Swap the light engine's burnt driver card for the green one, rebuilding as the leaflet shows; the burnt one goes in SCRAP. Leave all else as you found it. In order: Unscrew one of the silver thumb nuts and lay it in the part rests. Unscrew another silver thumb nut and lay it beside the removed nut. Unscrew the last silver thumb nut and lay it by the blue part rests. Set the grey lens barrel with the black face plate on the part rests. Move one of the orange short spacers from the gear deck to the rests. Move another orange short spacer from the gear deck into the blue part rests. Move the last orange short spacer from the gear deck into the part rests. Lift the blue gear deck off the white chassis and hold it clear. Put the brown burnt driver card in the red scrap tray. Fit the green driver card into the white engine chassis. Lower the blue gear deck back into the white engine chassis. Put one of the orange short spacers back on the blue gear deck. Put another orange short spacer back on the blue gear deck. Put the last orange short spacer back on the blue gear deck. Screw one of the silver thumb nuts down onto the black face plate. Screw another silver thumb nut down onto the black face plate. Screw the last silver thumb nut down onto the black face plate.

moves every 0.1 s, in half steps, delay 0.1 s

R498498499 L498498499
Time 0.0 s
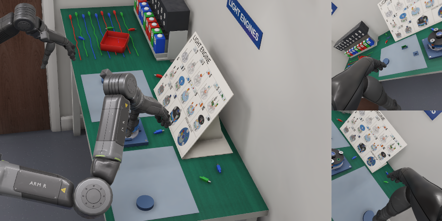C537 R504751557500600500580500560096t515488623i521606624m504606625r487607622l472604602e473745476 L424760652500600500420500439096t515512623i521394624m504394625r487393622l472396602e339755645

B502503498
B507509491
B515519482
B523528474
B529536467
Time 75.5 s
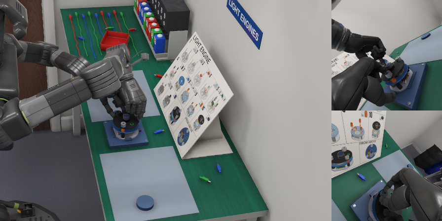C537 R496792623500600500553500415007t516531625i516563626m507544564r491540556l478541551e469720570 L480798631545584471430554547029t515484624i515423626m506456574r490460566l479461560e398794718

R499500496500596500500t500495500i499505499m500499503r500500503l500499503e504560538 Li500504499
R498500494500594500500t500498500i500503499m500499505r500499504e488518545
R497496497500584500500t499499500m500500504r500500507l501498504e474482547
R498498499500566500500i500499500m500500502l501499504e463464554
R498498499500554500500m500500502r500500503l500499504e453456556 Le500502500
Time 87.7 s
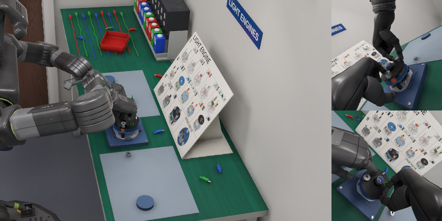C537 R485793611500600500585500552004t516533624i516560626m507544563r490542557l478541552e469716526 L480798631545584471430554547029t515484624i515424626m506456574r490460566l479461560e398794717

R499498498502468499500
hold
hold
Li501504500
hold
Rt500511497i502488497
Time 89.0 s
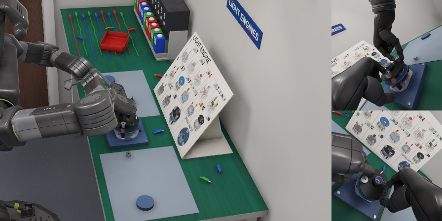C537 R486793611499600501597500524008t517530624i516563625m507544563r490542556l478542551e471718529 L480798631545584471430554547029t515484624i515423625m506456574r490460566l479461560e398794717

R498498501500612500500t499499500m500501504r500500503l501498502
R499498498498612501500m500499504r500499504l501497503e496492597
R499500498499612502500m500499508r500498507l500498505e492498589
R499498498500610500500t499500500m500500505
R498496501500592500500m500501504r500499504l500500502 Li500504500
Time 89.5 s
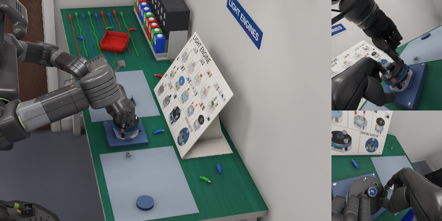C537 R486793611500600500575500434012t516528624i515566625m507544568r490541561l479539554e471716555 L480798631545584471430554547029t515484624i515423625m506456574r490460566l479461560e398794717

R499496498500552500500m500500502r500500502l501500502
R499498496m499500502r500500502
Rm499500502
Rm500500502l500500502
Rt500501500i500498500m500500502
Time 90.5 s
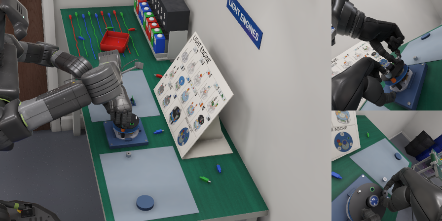C537 R485793611500600501541500409007t515531624i516562625m506544574r490540566l479539559e471718561 L480798631545584471430554547029t515484624i515423625m506456574r490460566l479461560e398794717

Rt501506498i501493498m500500499
R499500498t501515495i502486495m500500497r500500497l500501498
R500500500500496500500t502523492i504479491l501500497 Li501504500
R500500500500470500500m500500497r500500497l501501497
R498498499500440500500t502522492i504479491m500500497r500500497l501501498
R497498497500422500500t502516495i501485494m500500497r500500497l501500498e499482459
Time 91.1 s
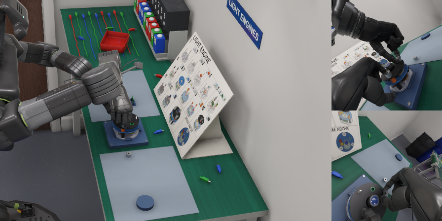C537 R486793611500600500547500412003t515533624i517560625m506544571r490540563l479539557e471718560 L480798631545584470430554547029t515484624i515423626m506456574r490460566l479461560e398794717

R497498497500420500500t502513496i499488495m500500497r500500497l500500498
R499498496500418500500t503510497i497491497m500500497r500500497l500500498 Li500505500
R499500496500420500500t502513496i500488496m500500497l500500498e499490438
R499498496502446499500t502515495i502486495m500500497r500501498l500501498 Li500505499
Rt501518494i503483494m500500497l500501498
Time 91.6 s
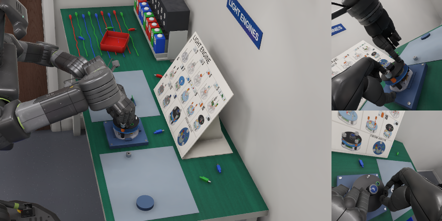C537 R485793611500600500592500462004t517533624i516560625m506544566r490540559l479540553e471715548 L480798631545584470430554547029t515484624i515423626m506456574r490460566l479461560e398794717

R499498498500496500500i503482493r499501498
Rt500519493m500501498r499501499l500501499
Rt499519493i503482493
Rt500511497i502490497
Rt500501500i500499500m500499501l500499500
R499498498502516499500t500499500i500501500r501499500
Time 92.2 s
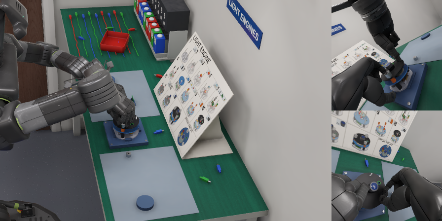C537 R485793611500600500596500471004t517533624i516560625m506545563r490541557l478542551e471714545 L480798631545584471430554547029t515484624i515423625m506456574r490460566l479461560e398794717

R499498498502546499500t500499500i500501500
R500500500500570500500t500498500i500502500
R498500501498582501500t500498500i499503500e499508563 Li501505500
R498498501500582500500
R499496498500582500500m500500502r499500501l501500501
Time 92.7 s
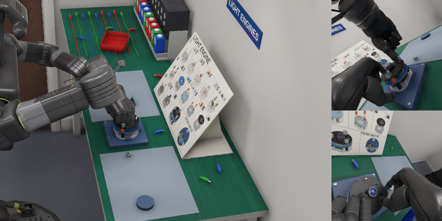C537 R485793611500600500577500436009t517530624i515563625m506544564r491540557l478541551e471716554 L480798631545584471430554547029t515484624i515423625m506456574r490460566l479461560e398794717

R499498496500568500500t499499500i500501500m500500504r499501504l500500503
R499500496500538500500t498499500r500500505l500499503
Rm500500507l500499506 Li500506500
Rr500500502
Rm500500505r500500502l501499504
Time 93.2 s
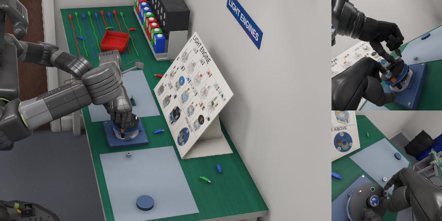C537 R486793611500600501540500409011t516528624i515565625m506544568r490540561l478540555e471719561 L480798631545584471430554547029t515484624i515423626m506456574r490460566l479461560e398794717

Rt499503500i500497500m500500503r500500504
Rt500505500i501495500
R498496499t500505500i501495500
Rt500505500i500494500 Li501505499
Rt500502499i500497499
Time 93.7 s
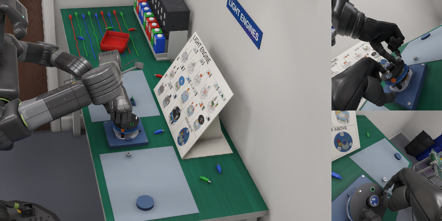C537 R485793611500600500541500409006t515532625i516562626m507543574r491540566l479539559e471719561 L480798631545584470430554547029t515484624i515423626m506456574r490460566l479461560e398794717

Rt501506498i501492498m500500498r500500499l500501499
R499500498500494500500t501511496i502489495m500500497r500500497l501500497
R499500498500460500500i502488496m500500497
R499498498500422500500t500512497i502488496m500500497r500500497l501500497e498480461
R498496499500396500500t500510497i501490497m500500497r499500497l500500497
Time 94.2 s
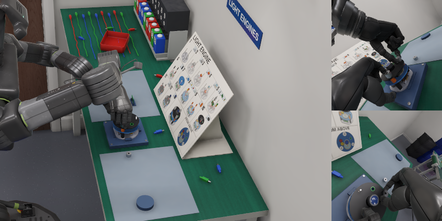C537 R486793611500600500549500413004t516533624i516560625m507544572r491540563l479539557e471718560 L480798631545584470430554547029t515484624i515423625m506456574r490460566l479461560e398794717

R497498497500390500500t500506498i501493498m500500497 Li500506499
R499498498500388500500t500507498i501492498m500500497r500500497l500501498e499490413
R499498498502388499500t499509498i501491498m500500497r500501497l500501498
R499498498502390499500t499511497i501490497m500500497e495510393
R499498496502388499500t500512497i502489497m500500497r500501498l500501498
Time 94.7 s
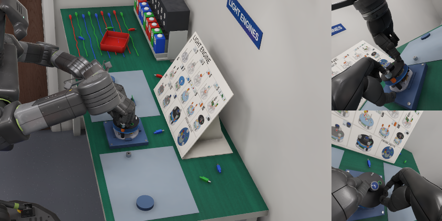C537 R485793611500600500599500487005t516532624i515560626m507544567r490540559l479540553e471715541 L480798630545584471430554547029t515484624i515423625m506456574r490460566l479461560e398794717

R499498496500388500500i502488496m500500497r500501498e488526389 Li501506500
R499498496500392500500m500501498l500501499
R499498498501428498500t499511497r499501499l500501499
R501498498504470499500
hold
